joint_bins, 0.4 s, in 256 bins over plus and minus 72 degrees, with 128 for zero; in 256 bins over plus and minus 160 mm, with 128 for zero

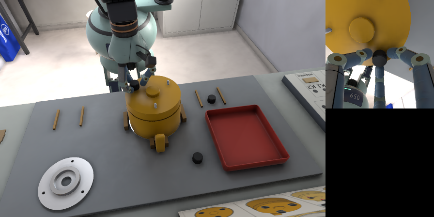R joints -4 20 110 -1 42 95, 441 36 146, 0 0 -100, 0 -100 0, 30, tips 0 -23 146, 20 11 146, -20 11 146. Torso joints 273. Base. Camera 881 52 518, -66 9 -74, 16 99 -2

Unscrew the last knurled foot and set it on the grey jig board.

128 128 128 128 127 190 54 128 128 128 128 128 128 128 128 128 128 128 128 128
